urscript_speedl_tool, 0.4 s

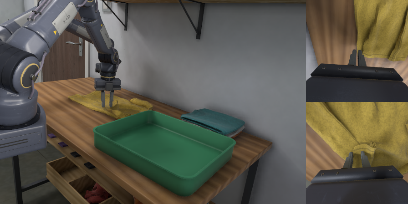R -183 364 1063, 0 100 0, 94 0 35, 24. L -234 335 1307, 0 100 0, -66 0 -75, 5. Base. Camera 392, 3 30 95, 100 -8 0

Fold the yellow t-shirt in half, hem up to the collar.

speedl(in_tool([-0.001, 0.009, 0.001, 0.00, 0.00, 0.00]), a=5) # right
rq_move(222) # right
speedl(in_tool([0.000, 0.000, 0.000, 0.00, 0.00, 0.00]), a=5) # left
rq_move(237) # left
set_base([0.000, 0.000, 0.000])
